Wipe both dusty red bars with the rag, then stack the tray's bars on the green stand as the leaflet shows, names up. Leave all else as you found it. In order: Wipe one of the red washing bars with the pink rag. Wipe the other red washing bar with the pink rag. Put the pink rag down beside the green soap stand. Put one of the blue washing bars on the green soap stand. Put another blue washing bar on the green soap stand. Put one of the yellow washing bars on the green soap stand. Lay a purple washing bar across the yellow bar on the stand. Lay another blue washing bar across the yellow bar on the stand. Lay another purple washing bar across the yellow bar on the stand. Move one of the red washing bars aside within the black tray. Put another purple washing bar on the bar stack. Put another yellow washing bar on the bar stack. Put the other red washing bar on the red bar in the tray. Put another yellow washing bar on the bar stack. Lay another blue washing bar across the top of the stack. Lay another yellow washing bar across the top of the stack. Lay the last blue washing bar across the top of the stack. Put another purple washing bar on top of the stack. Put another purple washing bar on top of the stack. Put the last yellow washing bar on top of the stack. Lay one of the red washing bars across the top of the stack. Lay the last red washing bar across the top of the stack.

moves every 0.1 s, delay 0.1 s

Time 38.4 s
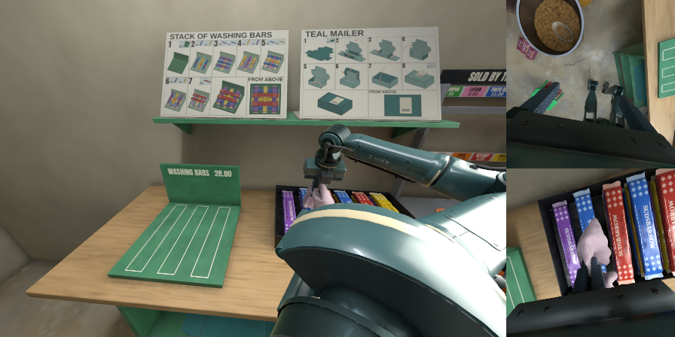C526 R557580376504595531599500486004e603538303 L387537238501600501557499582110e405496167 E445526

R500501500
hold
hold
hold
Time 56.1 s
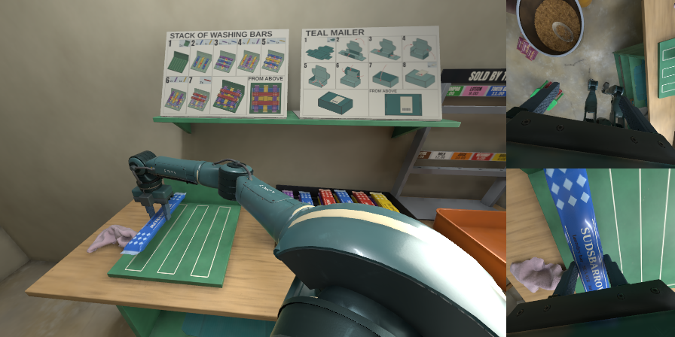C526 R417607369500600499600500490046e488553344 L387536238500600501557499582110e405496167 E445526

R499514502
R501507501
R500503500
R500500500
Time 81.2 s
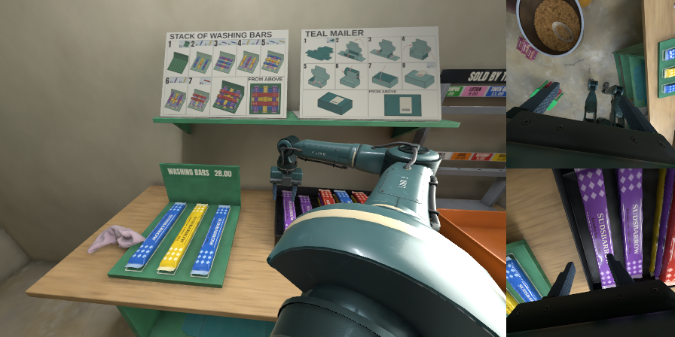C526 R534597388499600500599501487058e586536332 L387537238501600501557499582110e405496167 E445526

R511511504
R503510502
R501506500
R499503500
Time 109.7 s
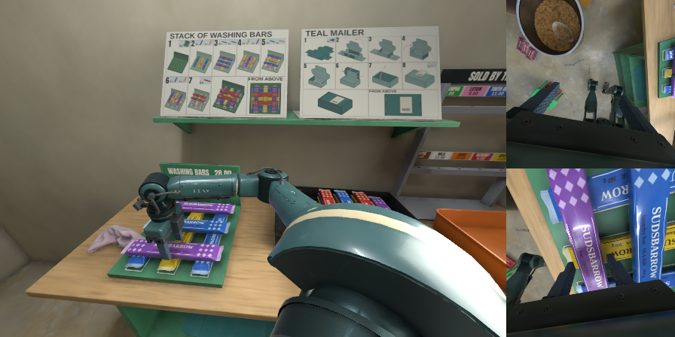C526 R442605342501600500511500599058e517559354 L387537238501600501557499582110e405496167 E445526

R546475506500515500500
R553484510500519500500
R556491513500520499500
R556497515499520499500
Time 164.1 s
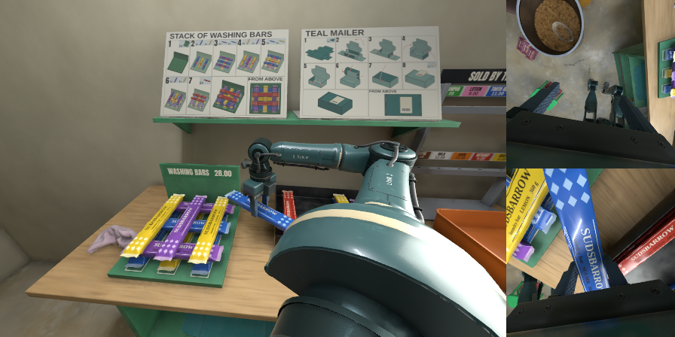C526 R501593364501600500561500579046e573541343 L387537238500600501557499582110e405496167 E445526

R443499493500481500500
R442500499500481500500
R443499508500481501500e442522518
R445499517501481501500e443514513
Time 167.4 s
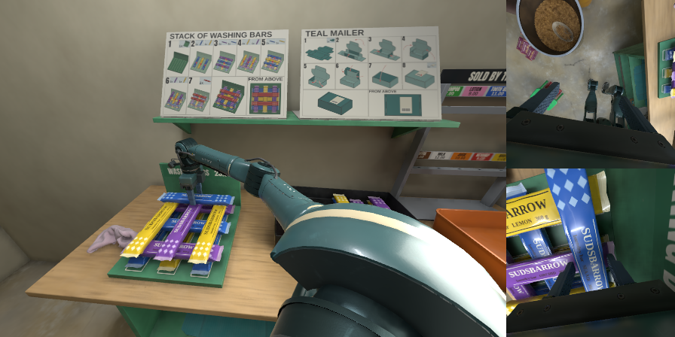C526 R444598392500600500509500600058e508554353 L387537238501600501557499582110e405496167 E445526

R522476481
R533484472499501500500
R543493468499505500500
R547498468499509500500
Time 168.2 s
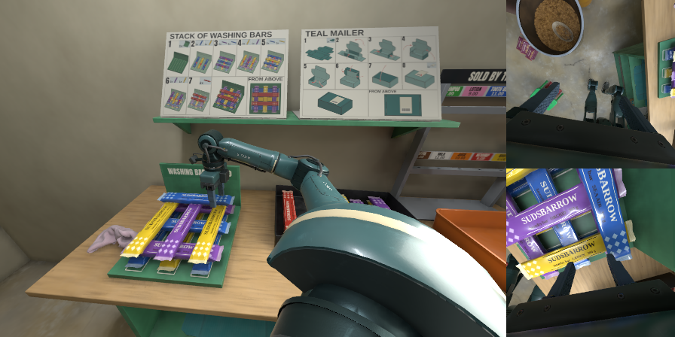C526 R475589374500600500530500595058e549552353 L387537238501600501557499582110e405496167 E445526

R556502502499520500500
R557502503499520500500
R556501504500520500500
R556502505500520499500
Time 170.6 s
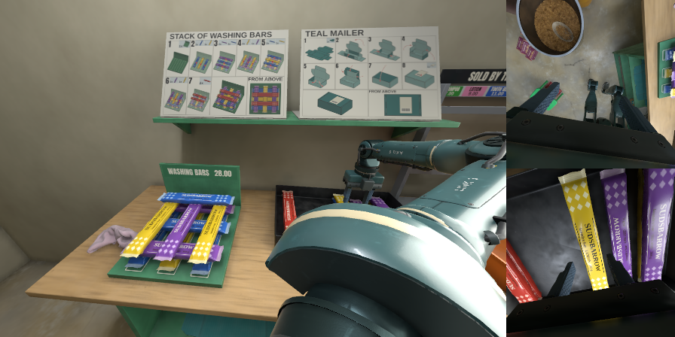C526 R598599382500600500599500486058e599525309 L387537238501600501557499582110e405496167 E445526

R500504500
hold
R500501500
hold
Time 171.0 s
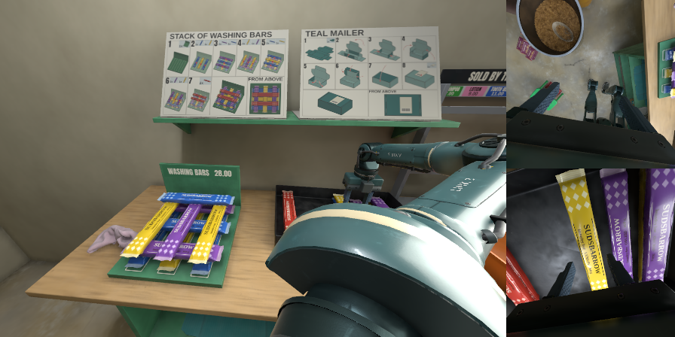C526 R598601382500600500599500486058e599526309 L387537238501600501557499582110e405496167 E445526

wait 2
R500506500
R500514501
R500526501
R500533501501499501500
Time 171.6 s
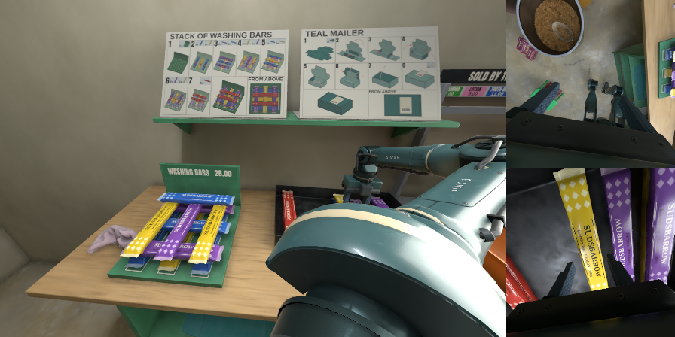C526 R598607382500600500599500486058e598527311 L387537238501600501557499582110e405496167 E445526

R500530500e500512506
R501522500e500510505
R500511500e500506503
R500504500e500502501
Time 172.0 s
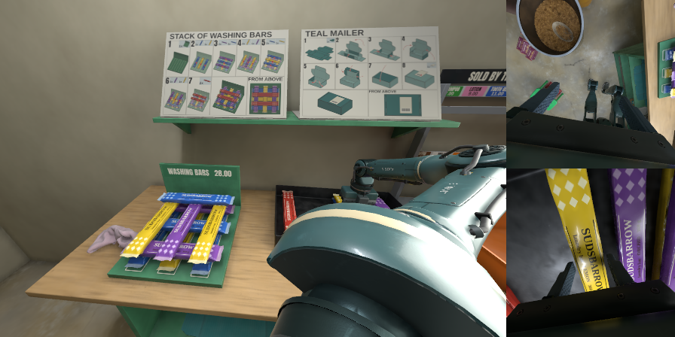C526 R598616382500600500599501487058e598531313 L387537238501600501557499582110e405496167 E445526

Re500500500
hold
R500500500500500500460
R500499500500500500460
R500499500500500500460
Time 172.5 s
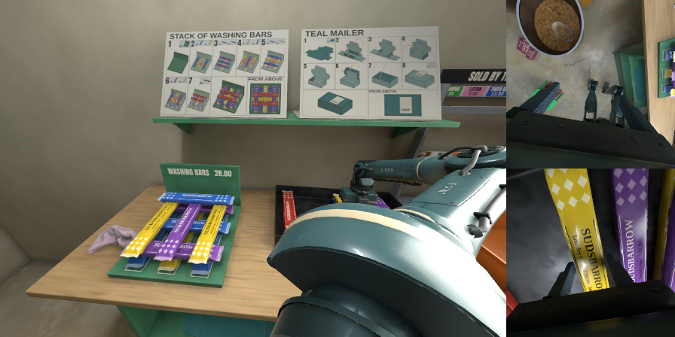C526 R598616382500600501599500487049e598531313 L387537238501600501557499582110e405496167 E445526

R500500500500500500490
R500498500500500500490
R500493500500500500490
R500484500
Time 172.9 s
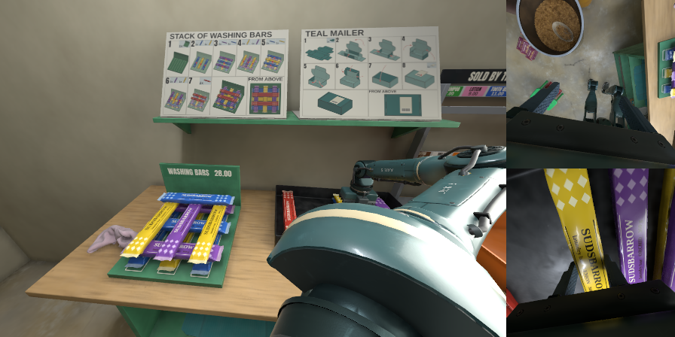C526 R598616382500600500599500487046e598531313 L387537238500600501557499582110e405496167 E445526

R499470499
R497458499e502487490
R487456497500499500500e502486489
R474462494500496500500e501486489
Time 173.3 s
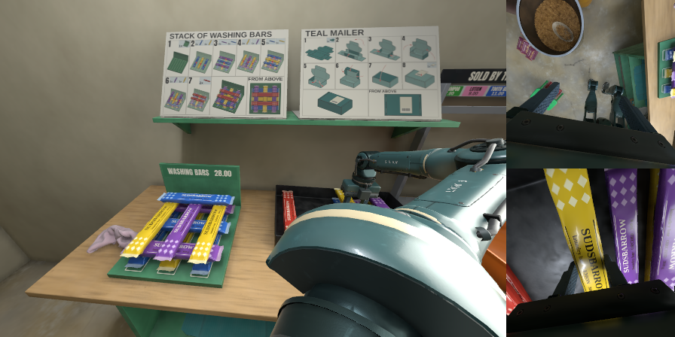C526 R597603382500600500599500487046e599526309 L387537238500600501557499582110e405496167 E445526

R459473490500491500500e500487491
R448483486500486500500e500492494
R443491485500483500500e499494499
R443495485499481501500
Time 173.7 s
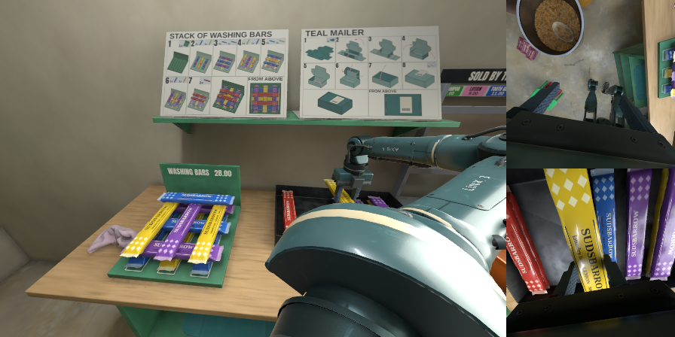C526 R580593378500600501600500502046e599521306 L387537238500600501557499582110e405496167 E445526

R443497485499480501500
R442497485499480501500
R442496484500480500500
R443496485500480500500e492507520
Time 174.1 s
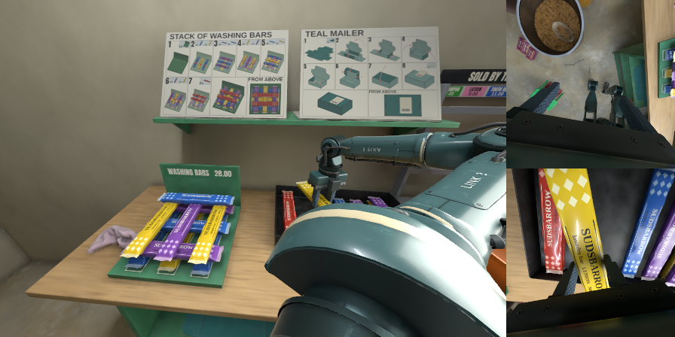C526 R556592371500600500595500530046e596521311 L387537238500600501557499582110e405496167 E445526

R443496485500480500500e490511524
R443496485499480501500e487513528
R443496485500480501500e484514531
R443496485500480501500e479518535
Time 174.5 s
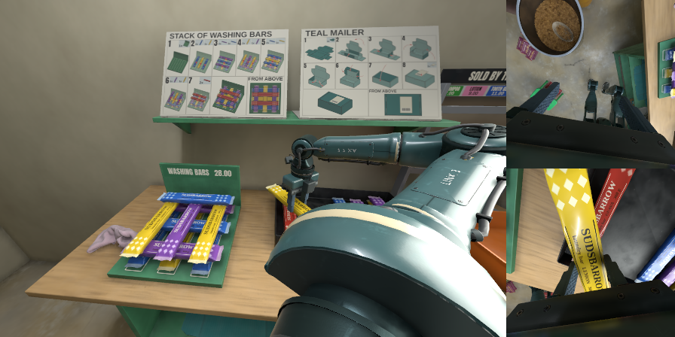C526 R533591365500600500582500557046e591526322 L387537238501600501557499582110e405496167 E445526

R443497484500480500500
R443497485500480500500
R442498489500480500500
R442499495500480501500
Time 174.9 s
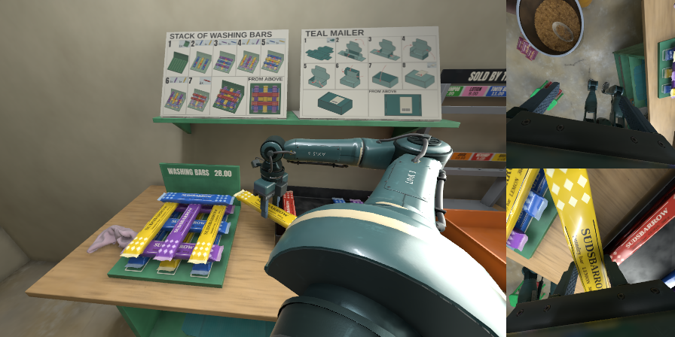C526 R509590359500600500563499578046e578537339 L387537238500600501557499582110e405496167 E445526

R442500501500480501500
R442499505500481500500
R441499507500481500500
R441499508500480500500e437523518
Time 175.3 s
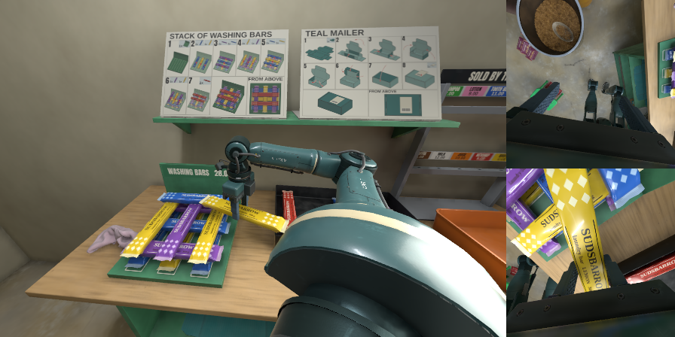C526 R485590360501600499538500592046e554552352 L387537238500600501557499582110e405496167 E445526

R442499509501481501500
R442499510501483501500e443507507
R443501510501488500500e443499504
R445501510501493500500
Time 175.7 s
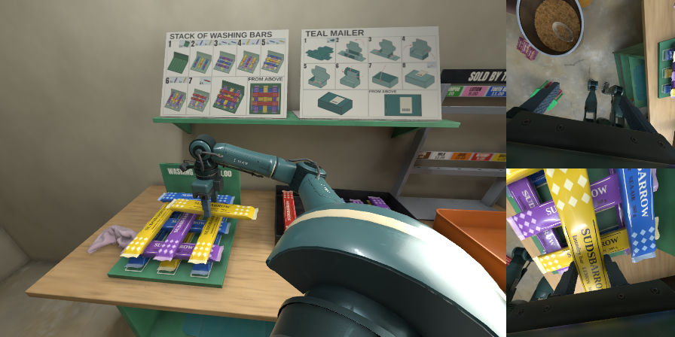C526 R461590364501600499513501599046e530556355 L387537238500600501557499582110e405496167 E445526

R453503509
R463506507
R477511505
R489512503
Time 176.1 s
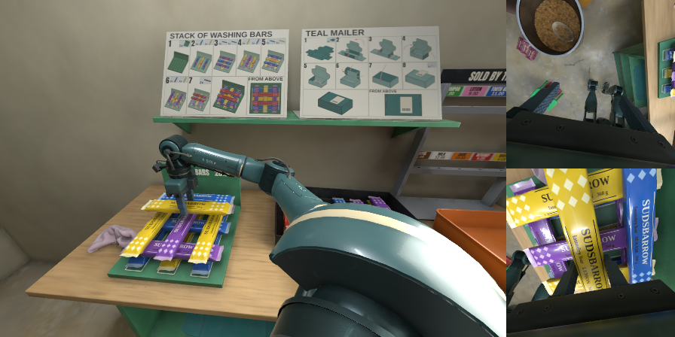C526 R443592367501600500509500600046e514556354 L387537238500600501557499582110e405496167 E445526

R497510502
R500505501500500501500
hold
hold
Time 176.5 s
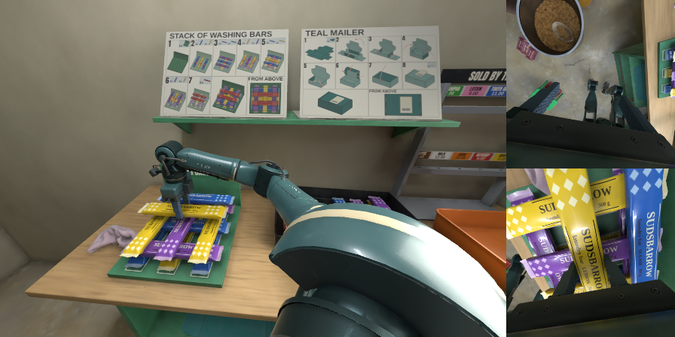C526 R441596367500600500509500600046e514557353 L387537238501600501557499582110e405496167 E445526

hold
R501503499
R501507498
R502511498
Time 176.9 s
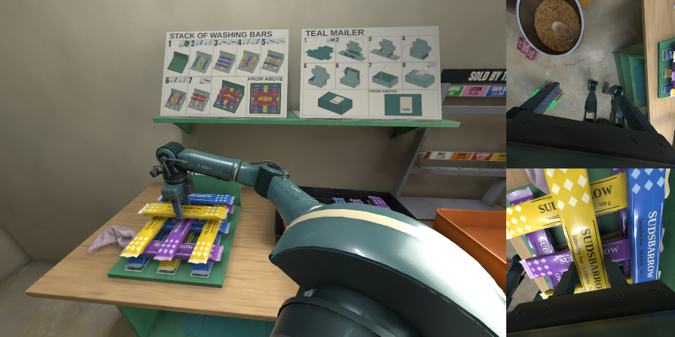C526 R442598367500600500509500600046e514558353 L387537238501600501557499582110e405496167 E445526

R501511499
R500508500
R500506500500499500512
hold
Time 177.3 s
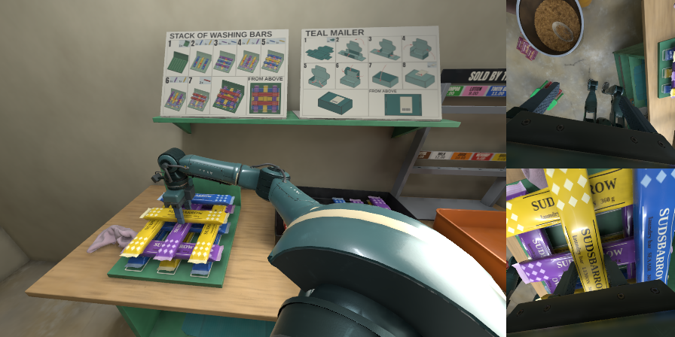C526 R442601367500600500509500600052e515559353 L387537238501600501557499582110e405496167 E445526

hold
hold
R500499500
R500494500
R501486500
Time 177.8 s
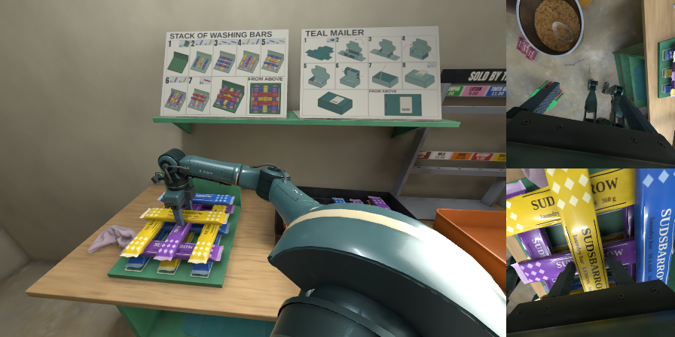C526 R442601367500600500509500600058e515559353 L387537238501600501557499582110e405496167 E445526

R507477501
R517472502500501500500
R533477503500504500500
R548486504500508500500
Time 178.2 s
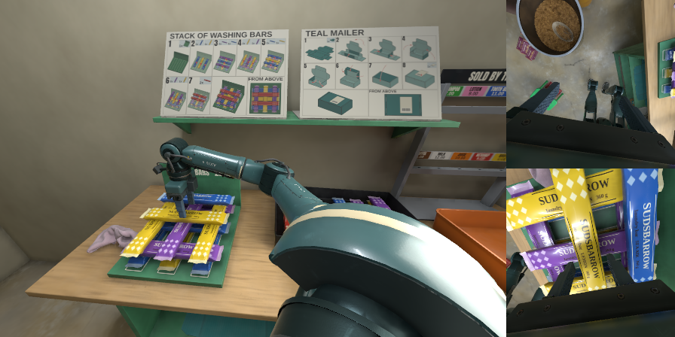C526 R449591368500600500511500599058e521556355 L387537238501600501557499582110e405496167 E445526

R557494505499513500500
R558498506499517500500
R559502506499519499500
R559503505500520499500
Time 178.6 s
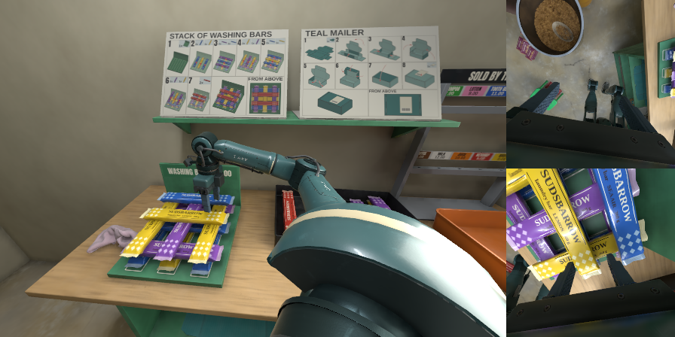C526 R472590370500600500532500595058e544553354 L387537238501600501557499582110e405496167 E445526

R559503505500520500500
R558503506499520500500
R558504506499519500500
R558504506499519499500
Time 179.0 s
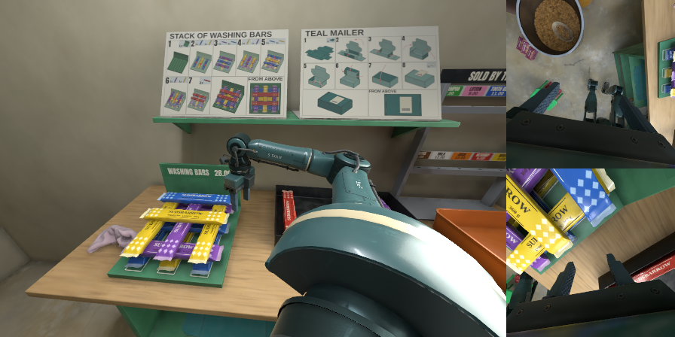C526 R497591372500600500558500582058e567545346 L387537238501600501557499582110e405496167 E445526

R558504505500520499500
R559505506500520500500
R559505506500520500500
R559504506500519500500e528477467
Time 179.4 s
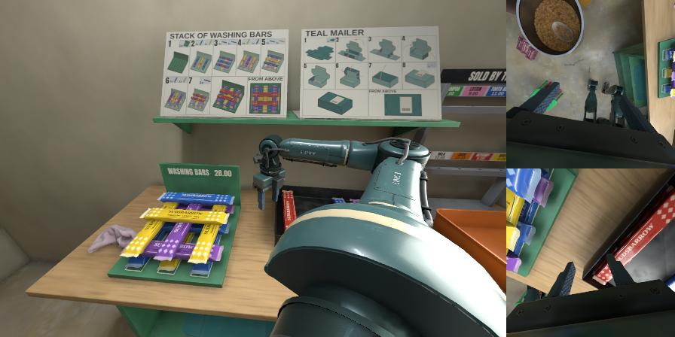C526 R521593375500600500579500562058e584532333 L387537238501600501557499582110e405496167 E445526

R558504506500519500500e524482468
R559505506500520500500e521486469
R559505506500520499500
R558504506500520499500
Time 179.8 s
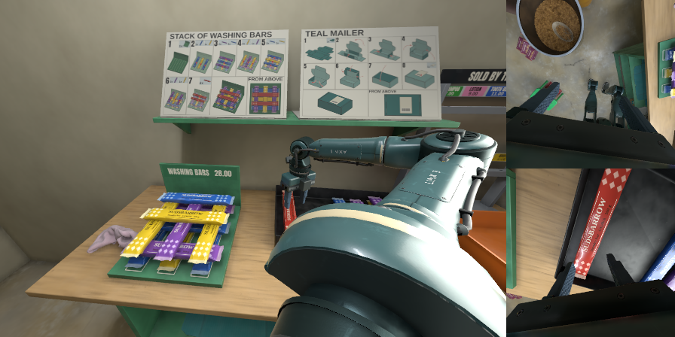C526 R545595377500600500593500537058e593526320 L387537238501600501557499582110e405496167 E445526

R558504506500519500500
R559505506500519500500
R559505506500520499500
R558505506500520499500e506500488
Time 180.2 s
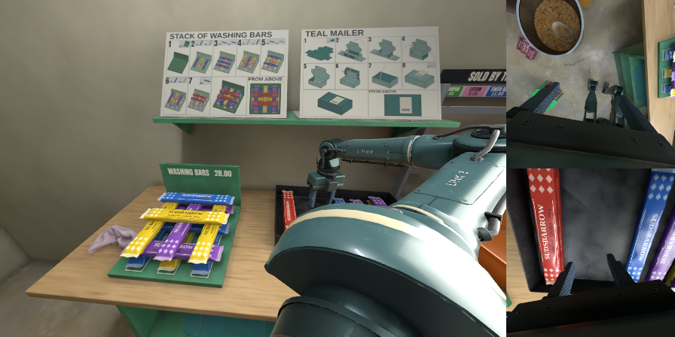C526 R569597379500600500600500510058e596522312 L387537238501600501557499582110e405496167 E445526

R558505506500517499500e506505491
R555506506500514500500
R547508505500510500500
R538510504500506499500
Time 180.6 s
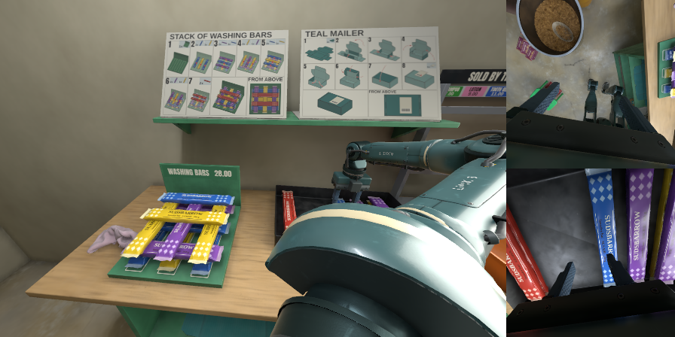C526 R592600381499600499599501488058e598525309 L387537238501600501557499582110e405496167 E445526

R523512503
R511513501
R503510500
R501506500
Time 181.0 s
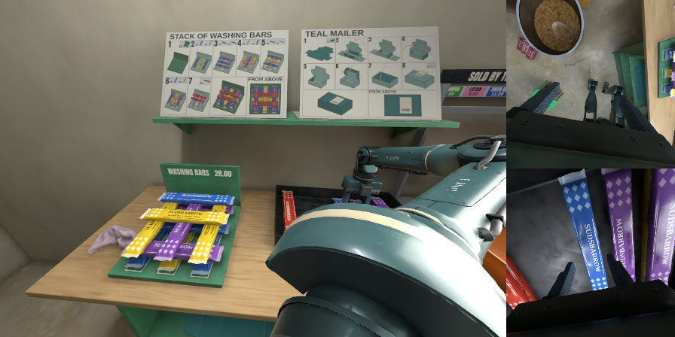C526 R598605382500600499599500487058e598527311 L387537238501600501557499582110e405496167 E445526

R500503500
R500502500
hold
hold
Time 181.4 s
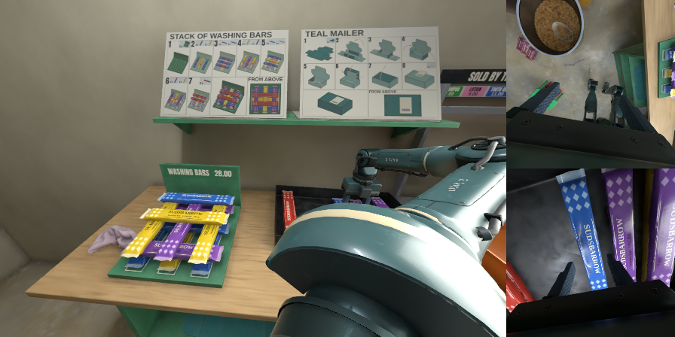C526 R598606382500600499599500487058e598527311 L387537238501600501557499582110e405496167 E445526

hold
R500507500501500500500
R500515500
R499527501
R500534501
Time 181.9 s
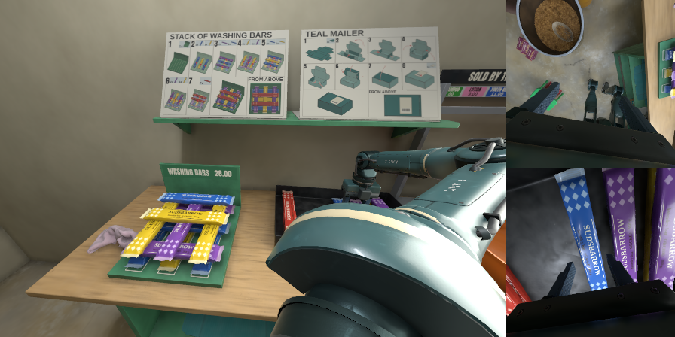C526 R598610382500600500599500487058e598529312 L387537238501600501557499582110e405496167 E445526

R500531500e499515508
R500523500e499511506
R500512500
hold
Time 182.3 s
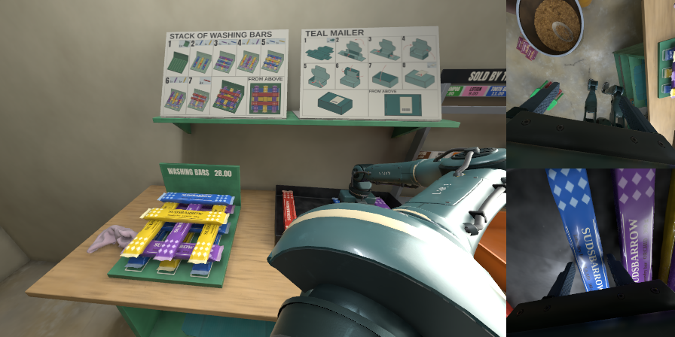C526 R598622382500600500599500487058e597533315 L387537238501600501557499582110e405496167 E445526

hold
hold
R500500499500500500460
R500500500500500500460
R500500500500500500460
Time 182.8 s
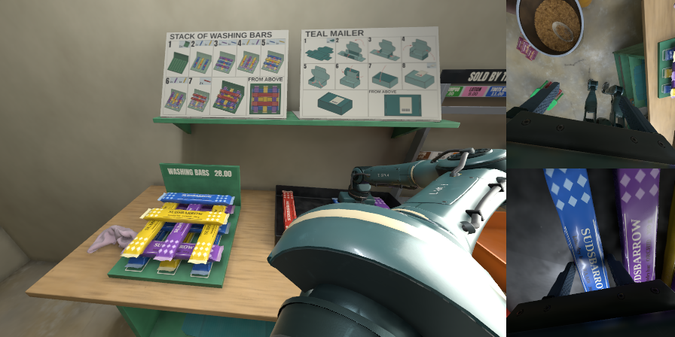C526 R598622382500600500599500487050e597533315 L387537238501600501557499582110e405496167 E445526

R500500500500500500460
R500500500500500500490
R500500500500500500490
R500497500500500500490
R500490500
R500478500
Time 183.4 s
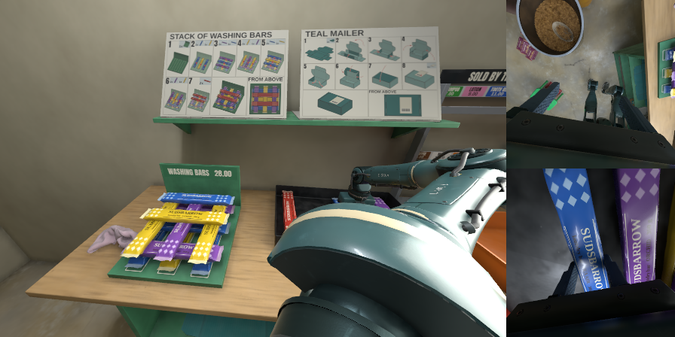C526 R598622382500600500599500487046e597532314 L387537238500600501557499582110e405496167 E445526

R500463500
R497453500e503485487
R494450499e503486487
R482456497
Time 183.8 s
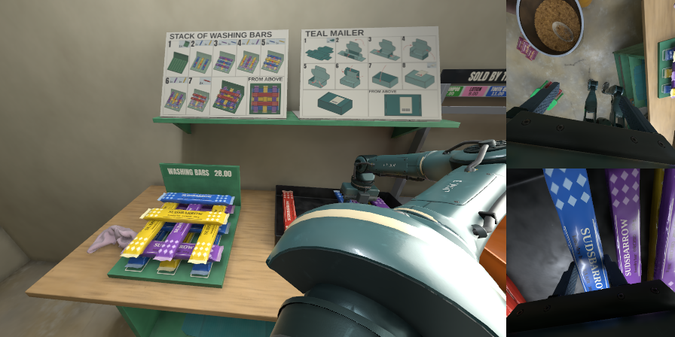C526 R598606382500600500599500487046e599526310 L387537238500600501557499582110e405496167 E445526

R466466494
R452478492500497501500
R446488490500494501500
R443494490500489501500
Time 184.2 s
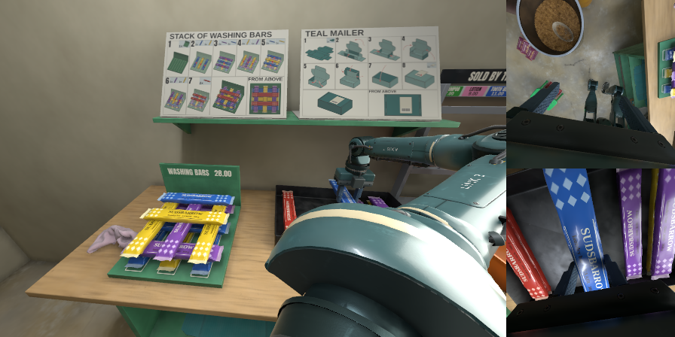C526 R583594380500600501599500489046e598521308 L387537238500600501557499582110e405496167 E445526

R442496490500485500500e496500509
R442497489500481500500e495504513
R442497489500480501500
R442496489499480501500
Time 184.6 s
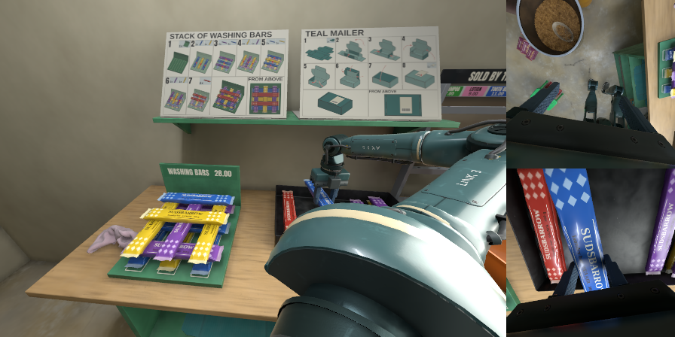C526 R559592375500600501599499512046e596521312 L387537238500600501557499582110e405496167 E445526

R443496490499481500500
R443496490500481500500
R442496489500480501500
R442496489500480501500e482520532
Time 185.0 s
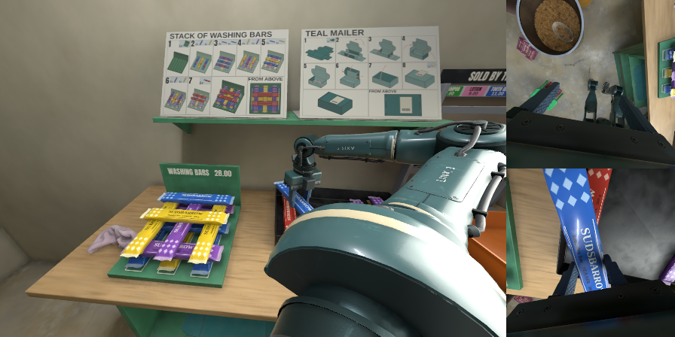C526 R535591371500600500592500539046e590524323 L387537238500600501557499582110e405496167 E445526

R443497489500481500500e479526534
R443497488500481500500
R443497487500480501500
R444496486500480501500
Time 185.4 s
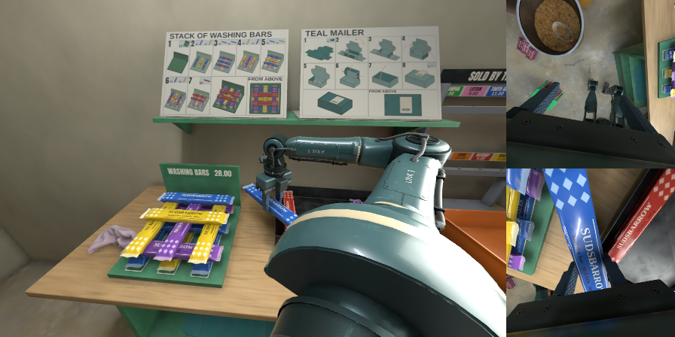C526 R512590366500600500577500563046e579536338 L387537238500600501557499582110e405496167 E445526

R444497485500481500500
R444498483500481500500
R445498482500480501500
R445498481500480501500
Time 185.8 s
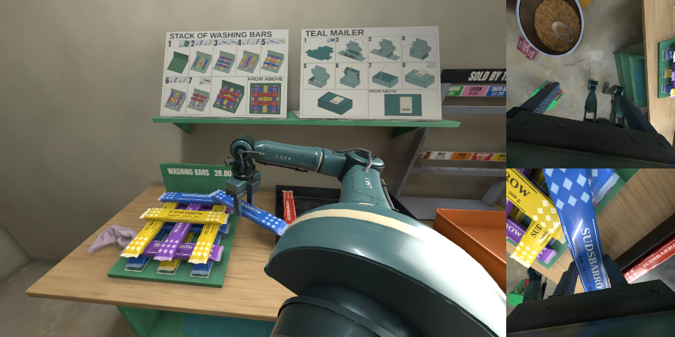C526 R489589360500600500557500583046e559550350 L387537238500600501557499582110e405496167 E445526

R445498480500481500500e442522515
R445499479500481500500e443512511
R446499479500480501500e446503507
R447499478500481501500e448496504
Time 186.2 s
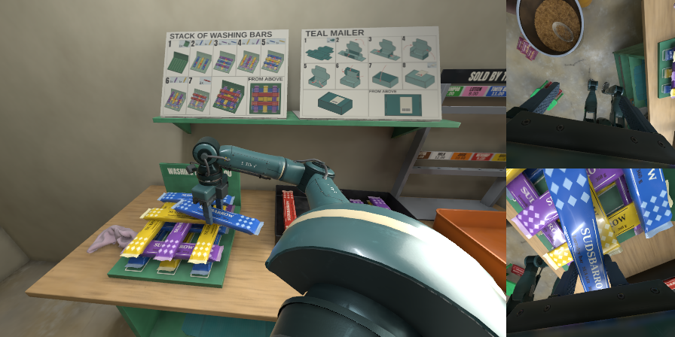C526 R466589352500600500531500595046e535556355 L387537238500600501557499582110e405496167 E445526

R448499478500484501500e450491501
R454502481501488501500e456491498
R461505484500493501500e464495496
R473509489500497500500e473502495
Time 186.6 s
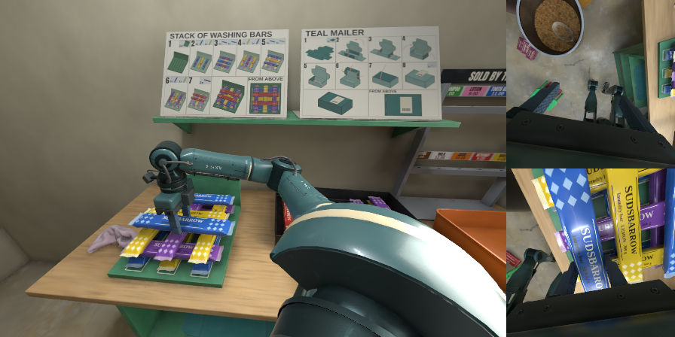C526 R446590344500600500510500599046e517554355 L387537238500600501557499582110e405496167 E445526

R485511494e487504497
R495511498e497504499
R499507500e502503500
hold
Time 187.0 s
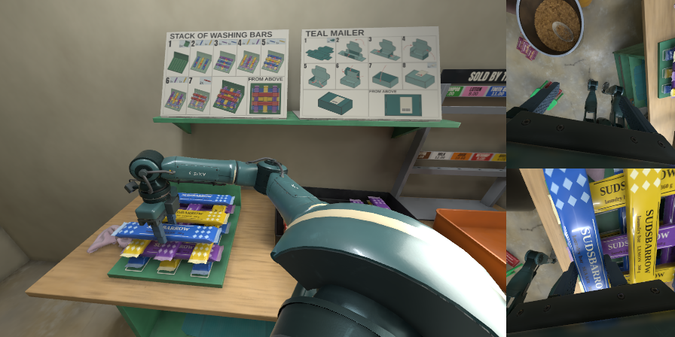C526 R440594341500600500509500600046e513555354 L387537238501600501557499582110e405496167 E445526

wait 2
R500499500
hold
R500502500
R501507501
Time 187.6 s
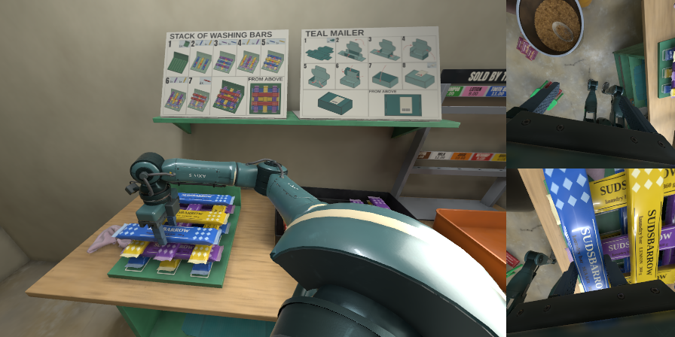C526 R440595342500600500509500600046e513555354 L387537238501600501557499582110e405496167 E445526

R501512502
R501514501
R500512500
R500508500
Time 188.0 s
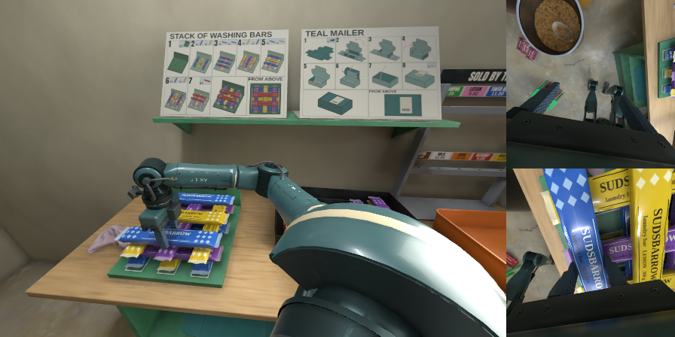C526 R440600342500600500509500600046e514558353 L387537238501600501557499582110e405496167 E445526

R500504500500501500512
hold
hold
R500501500
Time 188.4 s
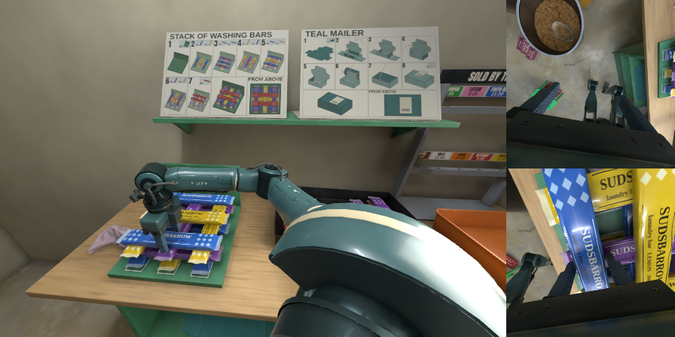C526 R440602342500600500510500600058e514558353 L387537238501600501557499582110e405496167 E445526

R500497500
R500491500
R504481501
R511474502
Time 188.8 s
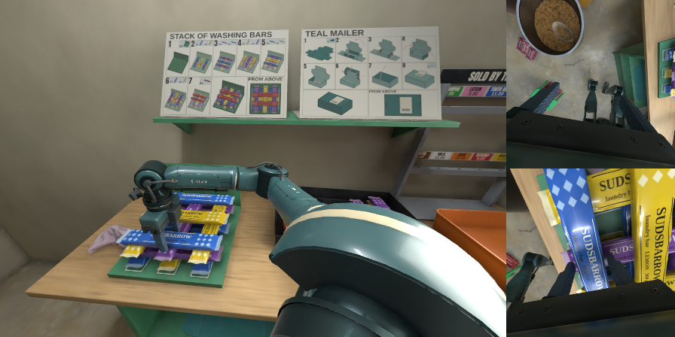C526 R440598342500600500510500600058e514557354 L387537238501600501557499582110e405496167 E445526

R524473505
R540481508
R552490511500502500500
R557496512500506500500
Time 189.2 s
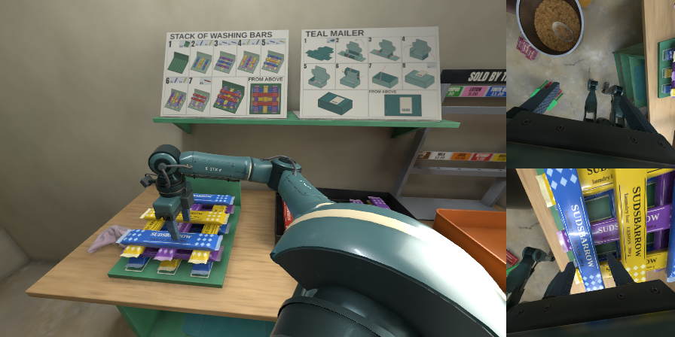C526 R455590345499600500511500599058e528553356 L387537238501600501557499582110e405496167 E445526

R558500512499510499500
R558502512499515499500
R557503512500517499500
R557503512500518500500
